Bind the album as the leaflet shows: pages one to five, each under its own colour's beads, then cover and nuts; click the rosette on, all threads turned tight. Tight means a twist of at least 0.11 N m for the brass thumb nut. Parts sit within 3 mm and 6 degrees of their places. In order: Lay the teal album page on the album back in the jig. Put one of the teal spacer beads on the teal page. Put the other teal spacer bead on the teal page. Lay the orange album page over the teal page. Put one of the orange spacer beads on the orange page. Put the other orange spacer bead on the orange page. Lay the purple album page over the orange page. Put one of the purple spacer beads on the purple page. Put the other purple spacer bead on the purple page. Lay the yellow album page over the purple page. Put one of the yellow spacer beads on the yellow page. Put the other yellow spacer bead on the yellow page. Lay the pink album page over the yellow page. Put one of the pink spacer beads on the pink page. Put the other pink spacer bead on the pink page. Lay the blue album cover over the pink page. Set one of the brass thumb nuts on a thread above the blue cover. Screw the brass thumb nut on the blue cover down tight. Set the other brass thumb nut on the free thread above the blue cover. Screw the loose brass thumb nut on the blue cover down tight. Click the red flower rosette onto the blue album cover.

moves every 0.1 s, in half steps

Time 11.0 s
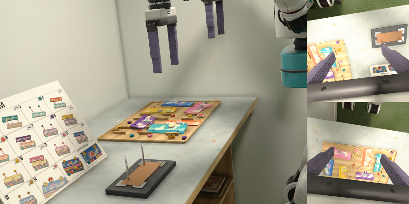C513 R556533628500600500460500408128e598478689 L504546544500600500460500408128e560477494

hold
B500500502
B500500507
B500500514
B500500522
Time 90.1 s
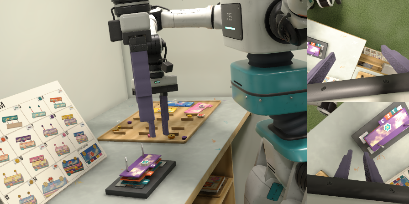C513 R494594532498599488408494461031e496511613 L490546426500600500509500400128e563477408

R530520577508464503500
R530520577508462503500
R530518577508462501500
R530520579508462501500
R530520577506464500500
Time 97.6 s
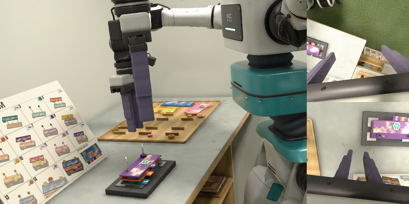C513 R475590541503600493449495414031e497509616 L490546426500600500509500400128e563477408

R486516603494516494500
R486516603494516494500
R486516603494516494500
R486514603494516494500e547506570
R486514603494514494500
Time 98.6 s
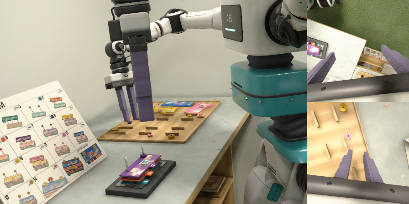C513 R467598599512597478425494434031e521517653 L490546426500600500509500400128e563477408

R484516605495516492500e521504518
R484516603495516492500
R486514603497514492500
R486514601497514492500
R487514595497514492500
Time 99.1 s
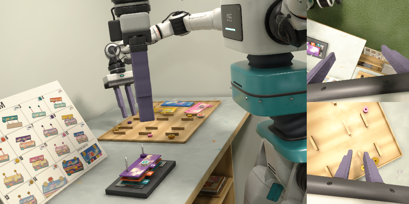C513 R463602627516594470416497446031e525519655 L490546426500600500509500400128e563477408

R488512579496512494500
R489508559498508496500
R493506538500504496500
hold
R500500504
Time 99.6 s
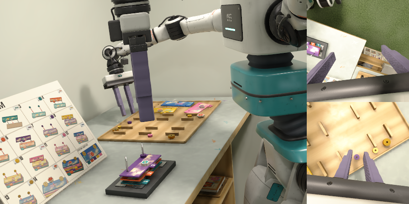C513 R461604641519592467413500451031e520523652 L490546426500600500509500400128e563477408

hold
R500500500
R500512500
R500532500
R500542500
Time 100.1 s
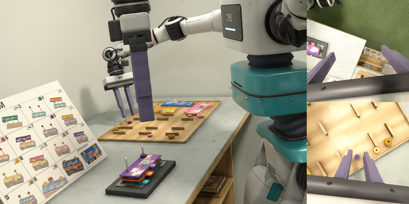C513 R461607641519593467413500451031e520524651 L490546426500600500509500400128e563477408

R500538500
R500524500
hold
R500502500
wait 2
R500500500500500500482
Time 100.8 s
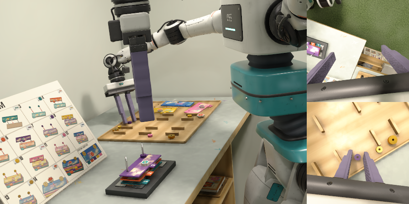C513 R461613641518593467413500451031e519527650 L490546426500600500509500400128e563477408

hold
hold
hold
hold
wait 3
R500486496
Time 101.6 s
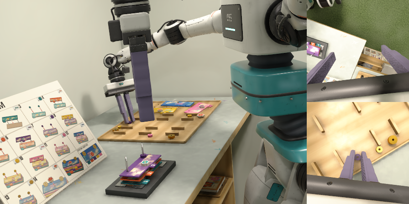C513 R461613641518593467413500451017e519527650 L490546426500600500509500400128e563477408

R501462486
R503450462
R505458430e515470515
R505470406e511476509
R506478398e498484500
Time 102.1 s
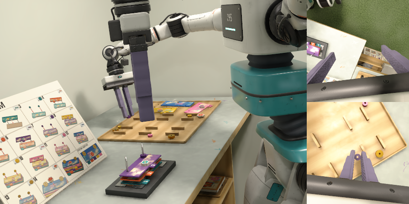C513 R462603627518593468413500451017e522520654 L490546426500600500509500400128e563477408

R508484396
R508484394
R506484394
R504484394
R506484394
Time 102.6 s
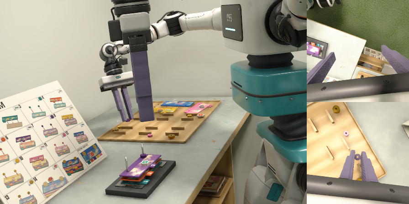C513 R464599598519593468413500451017e518518650 L490546426500600500509500400128e563477408

R506484396e470490472
R508486396e466490467
R506486396e465490459
R506484396
R506484394
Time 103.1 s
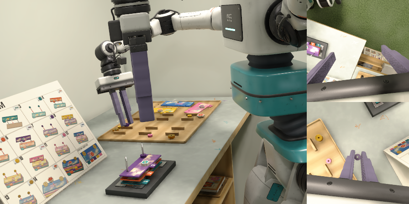C513 R466594569519593468413501451017e509516639 L490546426500600500509500400128e563477408

R506486394
R506484396
R506484396
R506486396e467490429
R506486396e470488423
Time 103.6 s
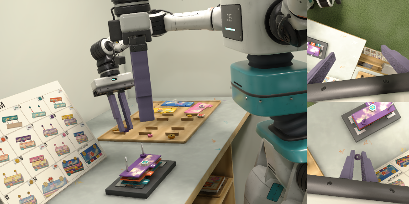C513 R468590540519593468413501451017e499514622 L490546426500600500509500400128e563477408

R506484396e476492424
R506484394e480496420
R506484394e484492415
R508486394e489494409
R506488396
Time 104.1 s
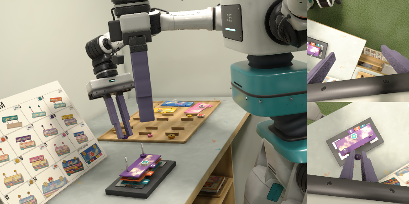C513 R470586511519593468413501451017e493512598 L490546426500600500509500400128e563477408

R505496404
R504510418
R502522444
R502526474
R500522494
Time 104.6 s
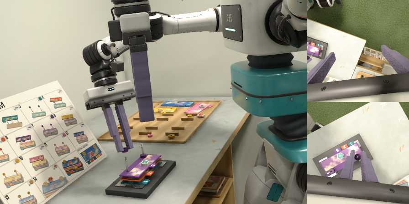C513 R471589492519593468413501451017e494516580 L490546426500600500509500400128e563477408

hold
hold
hold
R498506502
R498510502
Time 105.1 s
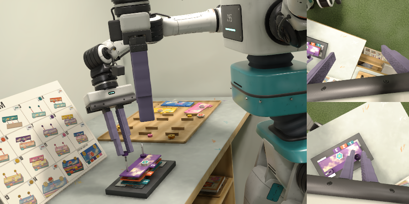C513 R471591493518593467413500451017e494517580 L490546426500600500509500400128e563477408

R500514500
R500516500
R500530500
R500542500
R500544500
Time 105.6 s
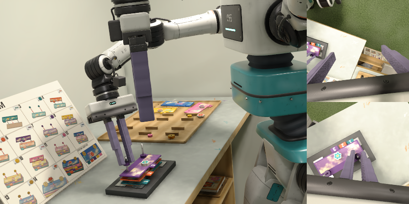C513 R471599493519593467413500451017e494521579 L490546426500600500509500400128e563477408

R500536500
R500520500
hold
hold
R500500500500500500518
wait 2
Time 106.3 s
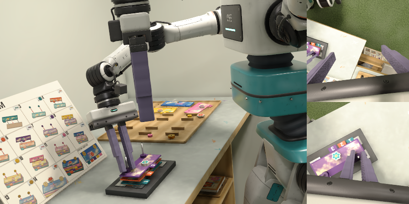C513 R471603493519593467413500451017e495524578 L490546426500600500509500400128e563477408

hold
hold
hold
R500496500
R500472500
R500446502
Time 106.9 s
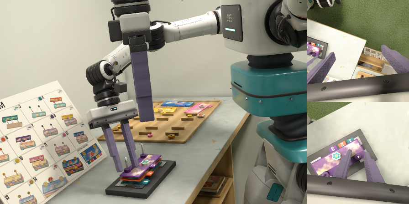C513 R471600493518593467413500451035e494522579 L490546426500600500509500400128e563477408

R503432516
R505430537502498502500
R509454569504498502500
R513484593506498500500
R514500603506496500500e503476589
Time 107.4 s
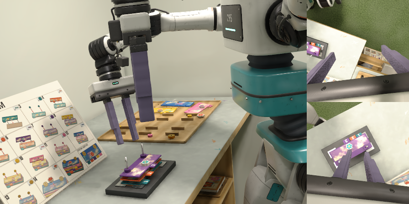C513 R472587506517594470413500450035e493512594 L490546426500600500509500400128e563477408

R514506605506496502500e508480585
R514508605506496502500
R514508605506496500500
R514508605508496501500
R514508605508496501500
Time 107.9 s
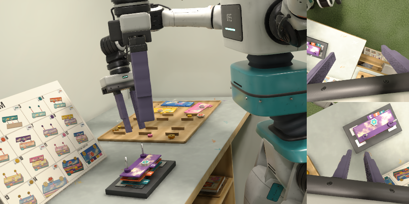C513 R476588536515596475415500447035e498509619 L490546426500600500509500400128e563477408

R514508603508498501500
R514506603506498502500e539492573
R514506605506496502500e545492574
R514506605506496500500e545498566
R514508603508496501500
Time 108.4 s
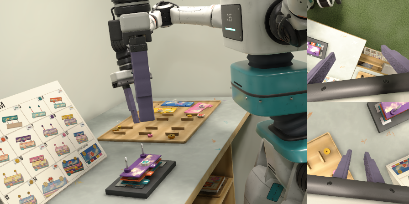C513 R480590565514597481416501445035e509508640 L490546426500600500509500400128e563477408

R512508603508496503500
R514508605508498503500
R514506603506498500500
R514506603506496500500
R512508605508496503500e561504543
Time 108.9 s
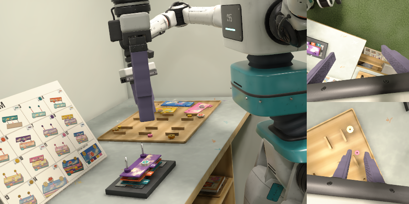C513 R484592593512598486418502443035e526510656 L490546426500600500509500400128e563477408

R512508603508498503500
R514506603508498501500
R514506603506496500500
R512508603506496502500
R512508605508498503500
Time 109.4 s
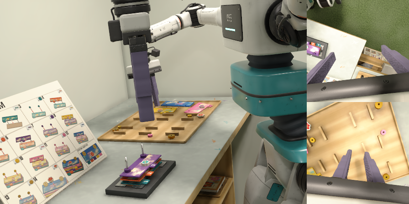C513 R488594622510599492420503440035e544514666 L490546426500600500509500400128e563477408

R514508605508498501500
R514506603508496501500
R512506603508496503500
R512506603506498502500
R514508603506498500500
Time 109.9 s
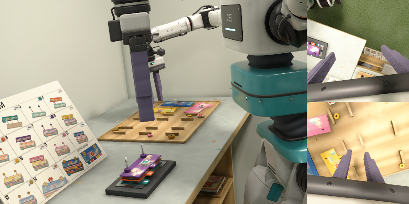C513 R491596651509600498421505439035e558517669 L490546426500600500509500400128e563477408

R513508597508496501500
R511506587
R509504569506498502500
R506504551
R502502526
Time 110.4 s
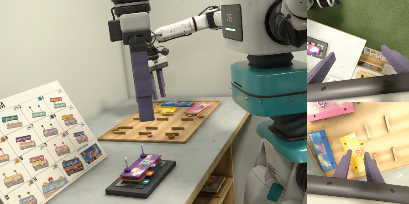C513 R494598672508600502423507437035e563519670 L490546426500600500509500400128e563477408

R500500506502500500500
hold
hold
R498522502504500502500
R494546502506498504500
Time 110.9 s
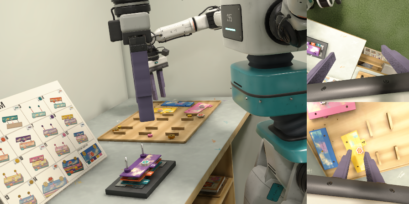C513 R494599673507600504423508437035e563519670 L490546426500600500509500400128e563477408

R494550502506498504500
R496542502506498504500
R498532502
R498524500502500502500
R500520500
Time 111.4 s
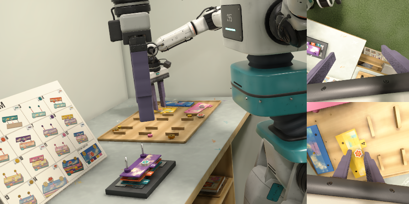C513 R493610674504600508423508437035e561519670 L490546426500600500509500400128e563477408

R500518498
R500512500
hold
hold
R502500500500500500482
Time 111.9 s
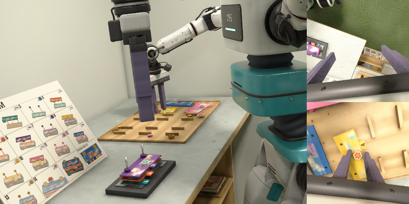C513 R493613674504600508423508437035e561519670 L490546426500600500509500400128e563477408

hold
hold
hold
hold
hold
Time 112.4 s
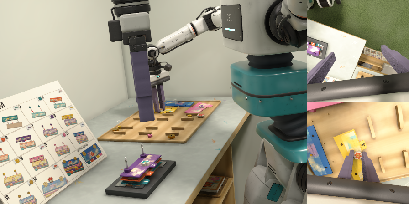C513 R493613674504600509423508437021e561519670 L490546426500600500509500400128e563477408

R500496498
R499476492500496500500
R498454480498492500500
R496454448498484498500
R494466417498478498500
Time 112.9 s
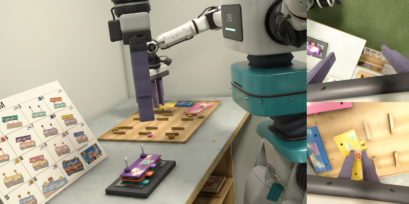C513 R493605668503600508428508431021e563519670 L490546426500600500509500400128e563477408

R493476401498474498500
R494484397496474498500
R494488395496474498500
R494488395496474498500
R494488397496474500500
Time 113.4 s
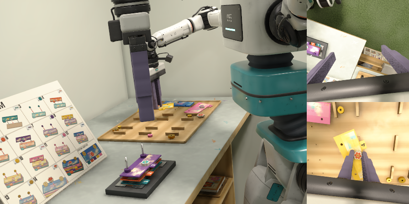C513 R491600640503600507447508416021e554518669 L490546426500600500509500400128e563477408

R494488397496474500500
R494488395496474498500e437486481 Le500500500
R494488395498474498500
R492486397498474500500
R494488397496476500500
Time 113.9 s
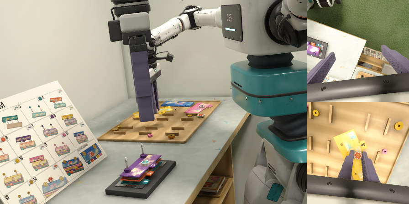C513 R489597611502600506470507405021e536515662 L490546426500600500509500400128e563477408

R494488397496476500500
R494486397496474500500e426486448
R494486395496474500500
R492486397498474500500
R492488397498474500500
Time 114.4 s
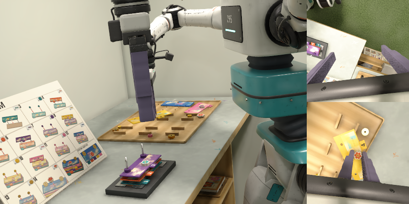C513 R487593582501600505494505400021e516512647 L490546426500600500509500400128e563477408

R494488397496474500500
R494488397496474500500
R494488397496474500500e448492416
R494488395498474500500e453490410
R492486395498474502500e461494411
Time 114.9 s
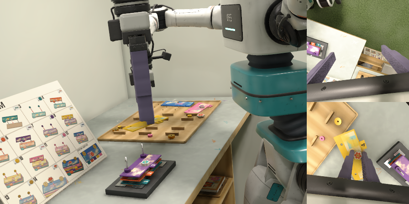C513 R486590554501600503519503402021e500510624 L490546426500600500509500400128e563477408

R492486397496474502500e469496409
R494486397496474500500
R494486397496474500500
R492488397498474502500
R492490397498474502500
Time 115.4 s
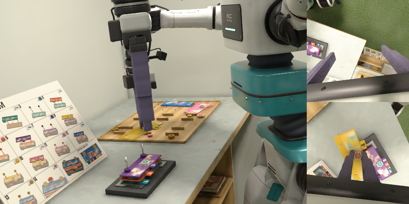C513 R484586525501600502543501410021e493510598 L490546426500600500509500400128e563477408

R494494399498476502500
R495506413498478502500
R495518431496482502500
R495526462496488502500
R497526488
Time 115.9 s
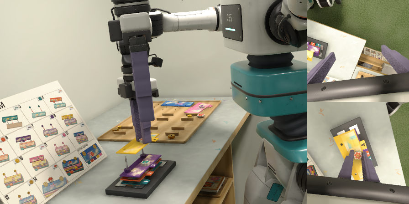C513 R482589504500600500559500419021e494513578 L490546426500600500509500400128e563477408

R500516500
R500506502
hold
hold
R500504500
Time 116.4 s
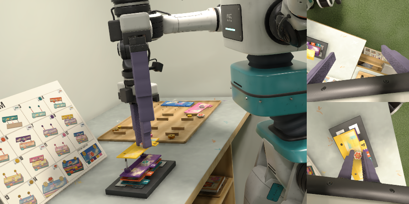C513 R482591504500600500559500419021e494514578 L490546426500600500509500400128e563477408

R500510500500498500500
R500514500
R500518500
R500522500
R500522500
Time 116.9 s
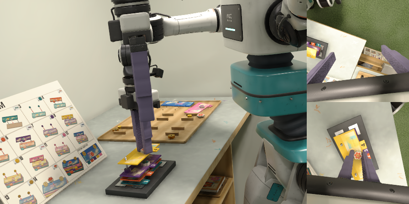C513 R482596504500600500560500420021e494517578 L490546426500600500509500400128e563477408

R500512500
R500504500
hold
hold
R500510500
R500520500
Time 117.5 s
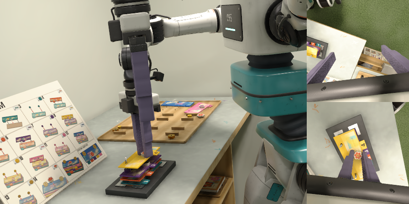C513 R482599504500600500560500420021e494518578 L490546426500600500509500400128e563477408

R500520500
R500514500
R500508500
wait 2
R500502500500500500510
R500502500500500500509
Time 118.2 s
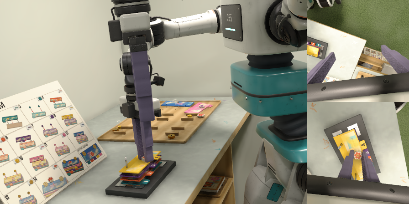C513 R482601504500600500560500420021e494520577 L490546426500600500509500400128e563477408

hold
hold
R500486500
R500458500
R495440516500506500500
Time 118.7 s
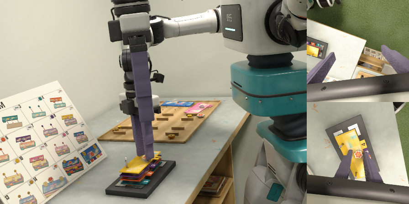C513 R482597504500600500560500420030e494518578 L490546426500600500509500400128e563477408

R489442545498516498500
R482464573498524498500
R479490591498528496500
R476508600498530494500
R476514602498532494500e509500599
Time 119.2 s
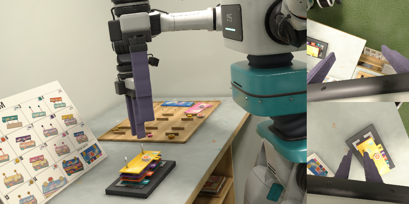C513 R477590524502600498540497409030e493514599 L490546426500600500509500400128e563477408

R476516602498530496500
R476514600498530496500
R478516603500530494500
R476516602500530494500
R476516602500530494500
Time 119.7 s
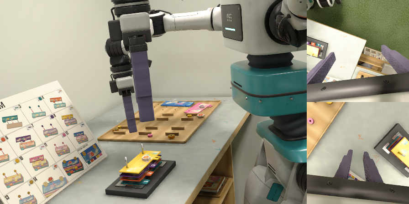C513 R471594553505600495512494401030e499515623 L490546426500600500509500400128e563477408

R476514600500530494500
R476514600500530494500
R476514600500532494500e534504557
R476514602500532494500e534500551
R474514602500530494500e531502540
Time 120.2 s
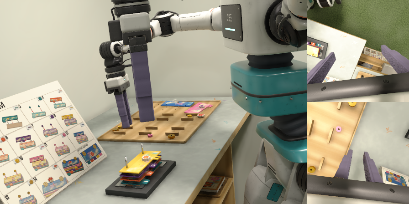C513 R464598581509599492482494402030e509517640 L490546426500600500509500400128e563477408

R476516602502528494500
R476516602502530494500
R476514600502530494500
R474514600502530494500
R476514599502528494500
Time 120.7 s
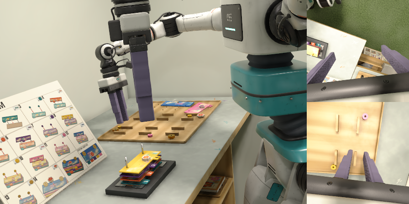C513 R458602609513599490454497411030e515519647 L490546426500600500509500400128e563477408

R479514593502528494500
R480512579502524496500
R485508559502516496500
R491504535502510498500
R495502514
